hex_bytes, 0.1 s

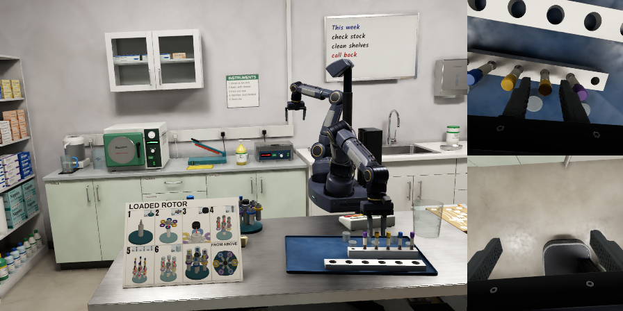R 412 267 2612, -2 96 28, 100 0 7, 110. L 520 589 1365, 0 99 -10, -100 0 4, 35. Base. Camera 690, -1 19 98, 100 4 0

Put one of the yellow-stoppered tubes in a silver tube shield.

8008008008008008000007FB806800800800800E62800800800
